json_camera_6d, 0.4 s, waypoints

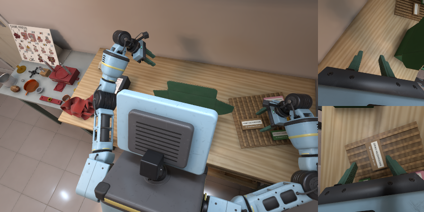R 504 77 946, -26 45 86, 3 -88 47, 81. L -34 -248 1033, 67 33 67, 4 88 -47, 46. Base. Camera 1034, -15 -46 -87
{"right": {"position": [0.504, 0.077, 0.946], "rotation": [-0.967, -0.143, -0.213, 0.027, -0.883, 0.468], "gripper": 0.081}, "left": {"position": [-0.034, -0.248, 1.033], "rotation": [0.742, -0.341, -0.578, 0.037, 0.881, -0.471], "gripper": 0.046}, "base": [0.000, 0.000, 0.000]}

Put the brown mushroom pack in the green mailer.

{"right": {"position": [0.513, 0.064, 0.958], "rotation": [-0.967, -0.068, -0.246, -0.060, -0.877, 0.477], "gripper": 0.081}, "left": {"position": [-0.034, -0.248, 1.033], "rotation": [0.741, -0.341, -0.579, 0.038, 0.881, -0.471], "gripper": 0.046}, "base": [0.000, 0.000, 0.000]}
